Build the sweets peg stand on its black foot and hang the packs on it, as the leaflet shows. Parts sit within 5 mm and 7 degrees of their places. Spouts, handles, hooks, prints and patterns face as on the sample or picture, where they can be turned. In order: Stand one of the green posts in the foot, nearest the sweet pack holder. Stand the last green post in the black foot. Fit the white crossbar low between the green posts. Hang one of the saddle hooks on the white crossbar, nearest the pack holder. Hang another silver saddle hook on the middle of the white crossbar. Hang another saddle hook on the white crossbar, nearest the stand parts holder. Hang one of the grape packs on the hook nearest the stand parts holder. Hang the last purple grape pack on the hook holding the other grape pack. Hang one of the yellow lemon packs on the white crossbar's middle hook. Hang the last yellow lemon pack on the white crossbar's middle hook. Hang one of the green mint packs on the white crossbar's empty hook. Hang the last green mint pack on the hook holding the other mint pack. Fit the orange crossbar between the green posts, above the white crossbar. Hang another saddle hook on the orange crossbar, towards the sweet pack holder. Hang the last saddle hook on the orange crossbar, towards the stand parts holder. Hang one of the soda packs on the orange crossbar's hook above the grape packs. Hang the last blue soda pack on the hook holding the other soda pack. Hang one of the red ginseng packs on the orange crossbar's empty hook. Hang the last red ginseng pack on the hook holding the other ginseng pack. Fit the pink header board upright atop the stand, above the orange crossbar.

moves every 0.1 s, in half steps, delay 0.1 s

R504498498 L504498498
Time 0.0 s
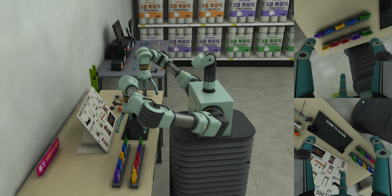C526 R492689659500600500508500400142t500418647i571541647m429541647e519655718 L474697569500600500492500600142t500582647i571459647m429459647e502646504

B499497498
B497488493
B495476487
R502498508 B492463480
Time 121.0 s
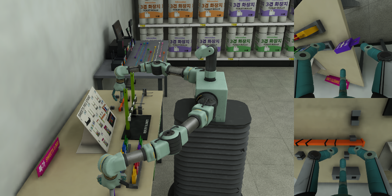C526 R439746745490599502442495419032t500476647i520512647m479512646e516679738 L453741503492591542511542410100t500558647i550471647m450471646e522682507

hold
hold
L503496502500500500500
hold
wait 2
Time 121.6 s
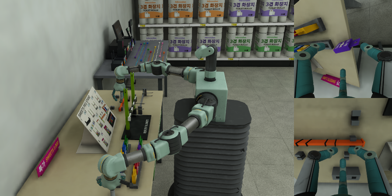C526 R440746745490599502442495419032t500476647i520512647m479512646e516679738 L453741502492590542516543411100t500558647i550471647m450471646e522682507

L502508504
L502522504
L502542504498500499500
L502554504
L502556504
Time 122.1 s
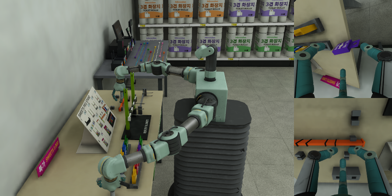C526 R440746745490599502442495419032t500476647i520512647m479512646e516679738 L453746502493591542516542411100t500558647i550471647m450471646e521684508

L502550504
L503540502
L503530502
L504518500
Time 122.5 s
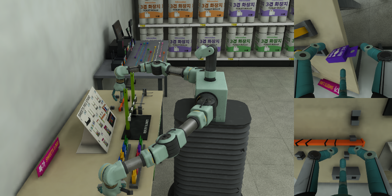C526 R439746745490599502442495419032t500476647i520512647m479512646e516679738 L453754503493591541516542411100t500558647i550471647m450471646e520688509

hold
hold
hold
Li493504500m508505500
Li490506500m509505500
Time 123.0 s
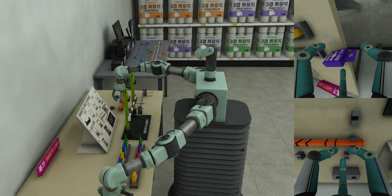C526 R440746745490599502442495419032t500476647i520512647m479512646e516679738 L453757502493591541516542411100t500558647i550471647m450471646e519689510

Li495503502m504502502
Li496502502m504502502
Li496502502m504502502
Li495503501m504502502
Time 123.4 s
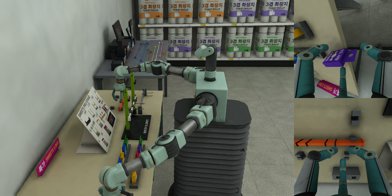C526 R440746745490599502442495419032t500476647i520512647m479512646e516679738 L453757502493591541516542411089t500558647i543475649m457475648e519689510

Li494504501m504503502
Li494504501m505503501
Li494504501m506504501
Li493504500m507504500
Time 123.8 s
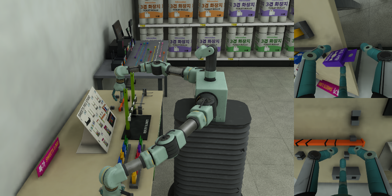C526 R440746745490599502442495419032t500476647i520512647m479512646e516679738 L453757502493591541516542411081t500558647i537479650m461478650e519689510

Li493504500m507504500
Li493504500m507504500
Li493504499m507504499
Li493504499m507504499
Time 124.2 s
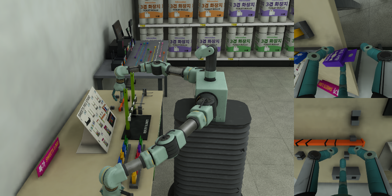C526 R440746745490599502442495419032t500476647i520512647m479512646e516679738 L453757502493591541516542411067t500558647i528484650m470483650e519689510

Li492504498m508505498
Li493504499m506504499
Li494504499m506503500
Li494504499m506503500
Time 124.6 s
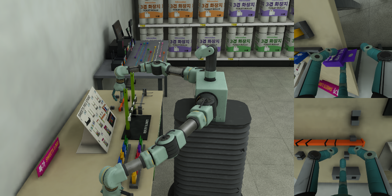C526 R440746745490599502442495419032t500476647i520512647m479512646e516679738 L453757502493591541516542411055t500558647i520488649m478488649e519689510

Li494504499m506503499
Li493503498m507504498
Li493503498m507504498
Li493503498m507504498
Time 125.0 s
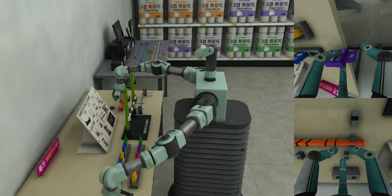C526 R440746745490599502442495419032t500476647i520512647m479512646e516679738 L453757502493591541516542411047t500558647i515492648m483490648e519689510

Lm507503498
hold
Lm507501498
Li493501498
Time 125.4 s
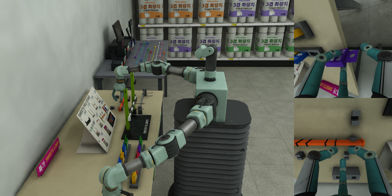C526 R440746745490599502442495419032t500476647i520512647m479512646e516679738 L453757502493591541516542411045t500558647i514494648m484492648e519689510

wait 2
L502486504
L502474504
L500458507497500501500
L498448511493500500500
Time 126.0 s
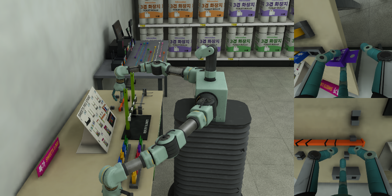C526 R439746745490599502442495419032t500476647i520512647m479512646e516679738 L453755502493591541516542411045t500558647i514494648m484492649e520688509

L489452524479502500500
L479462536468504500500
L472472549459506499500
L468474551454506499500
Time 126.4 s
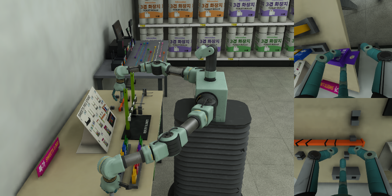C526 R440746745490599502442495419032t500476647i520512647m479512646e516679738 L450748506494595530515531406045t500558647i514494648m484492649e522682508

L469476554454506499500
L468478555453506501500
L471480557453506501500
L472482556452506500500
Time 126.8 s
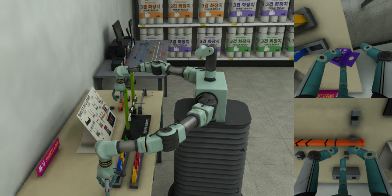C526 R439746745490599501442495419032t500476647i520512647m479512646e516679738 L445745513495600504512505401045t500558647i514494648m484492649e518678511

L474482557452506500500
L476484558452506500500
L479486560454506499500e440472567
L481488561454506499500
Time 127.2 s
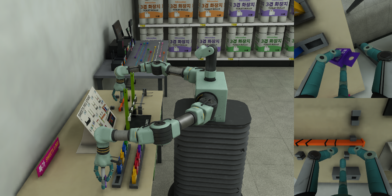C526 R439746745490599502442495419032t500476647i520512647m479512646e516679738 L440743521495598480509481402045t500558647i514494648m484492649e512674517

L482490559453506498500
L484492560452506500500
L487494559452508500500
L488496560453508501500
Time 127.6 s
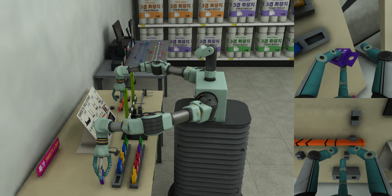C526 R439746745490599502442495419032t500476647i520512647m479512646e516679739 L436742531495588452505452412045t500558647i514494648m484492649e500670532

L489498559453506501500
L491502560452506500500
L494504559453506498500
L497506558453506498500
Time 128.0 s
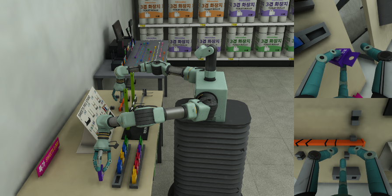C526 R440746745490599501442495419032t500476647i520512647m479512646e516679739 L434742540493571430501430429045t500558647i514494648m484492649e491669549

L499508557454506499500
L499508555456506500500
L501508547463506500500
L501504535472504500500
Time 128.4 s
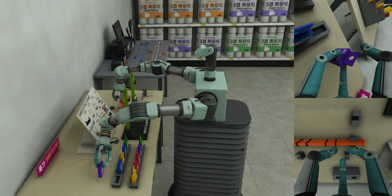C526 R439746746490599501442495419032t500476647i520512647m479512646e516679739 L433743549491551414498414449045t500558647i514494648m484492649e486674567

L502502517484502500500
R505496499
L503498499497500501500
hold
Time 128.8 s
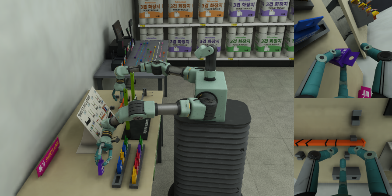C526 R440746746490599501442495419032t500476647i520512647m479512646e516679739 L433743552490542410497409458045t500558647i514494648m484492649e485676572

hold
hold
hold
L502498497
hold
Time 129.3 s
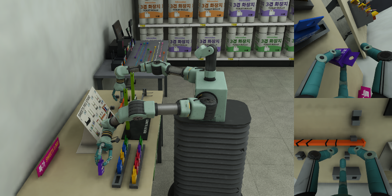C526 R440746746490599501442495419032t500476647i520512647m479512646e516679739 L433743552490542410498409458045t500558647i514494648m484492649e485676572

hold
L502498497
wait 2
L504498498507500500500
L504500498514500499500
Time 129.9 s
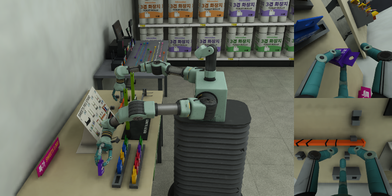C526 R440746746490599501442495419032t500476647i520512647m479512646e516679739 L432743552490542410498409458045t500558647i514494648m484492649e485676572

L504504498526500499500
L503506495536498498500
L503508495538498499500
L503510495535498499500
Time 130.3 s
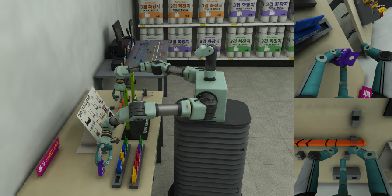C526 R440746746490599501442495419032t500476647i520512647m479512646e516679739 L433745552491555417497416445045t500558647i514494648m484492649e486674563

L504512498523500500500
L503514499
L503514499
L502514501
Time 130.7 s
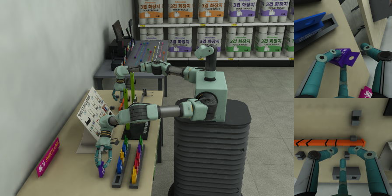C526 R440746746490599501442495419032t500476647i520512647m479512646e516679739 L433747552491565425497424435045t500558647i514494648m484492649e488674558

hold
hold
L503498499
hold
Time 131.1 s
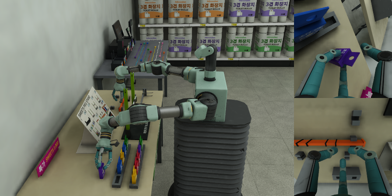C526 R440746746490599501442495419032t500476647i520512647m479512646e516679739 L433749552491565425497424435045t500558647i514494648m484492649e487675559

hold
Li497500499m504501499
Li499500500m501500500
Lt500502500i501499500m499499500
Lt500503500i502498500m498498500
Lt500505500i503498500m497498500
Lt500507500i510493499m490494499
Lt500510500i519488499m481488498
Lt500506500i524485499m477485498
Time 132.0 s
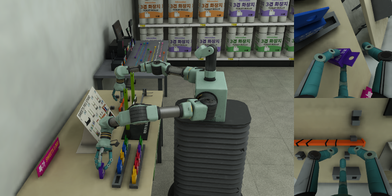C526 R440746746490599501442495419032t500476647i520512647m479512646e516679739 L433749552491565425497424435059t500564647i520490648m477488649e487675559

Lt500500499i520488499
L503496499t500495500
Lt500494500i505497499m497498499
Lt500494500
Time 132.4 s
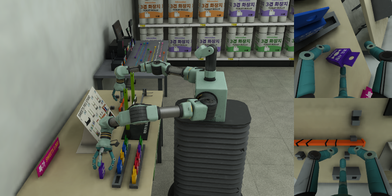C526 R440746746490599501442495419032t500476647i520512647m479512646e516679739 L433749552491565425497424435092t500566646i541477647m458476647e487675559

L503492499t500493500
L503486499t500493500
L503472499t500493500
L503458499t500493500
